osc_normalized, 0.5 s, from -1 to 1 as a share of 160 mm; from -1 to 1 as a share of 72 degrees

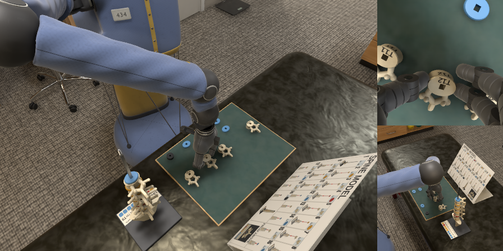R 668 48 721, -1 2 -100, -65 76 3, 33, tips 0 -26 176, 15 31 178, -15 29 180. Base. Camera 1097 -185 1551, -56 23 -79, 41 91 -3

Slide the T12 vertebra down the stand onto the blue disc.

[0.004, -0.001, 0.168, 0.000, 0.000, 0.000, 0.75, 0.000, 0.000, 0.000, 0.000, 0.000, 0.000, 0.000, 0.000, 0.000, 0.000, 0.000, 0.000]
